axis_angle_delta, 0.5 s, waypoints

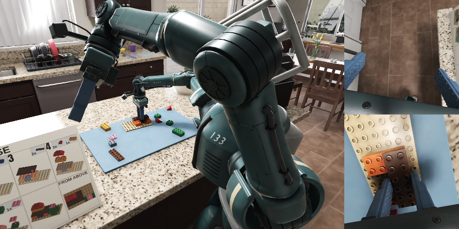R 323 -646 53, 1 0 -100, 37 -93 0, 31. L 432 98 451, 39 49 -78, 28 -87 -41, 110. Base. Camera 300 500 646, -13 -88 -46, -99 14 1

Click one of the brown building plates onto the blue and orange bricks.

right position: 0.0 0.0 -2.0; rotation: -0.10 0.02 0.99 0.9; gripper: 0.0
left position: 0.0 -0.2 -0.1; rotation: -0.04 1.00 0.00 0.3
base: 0.0 0.0 0.0
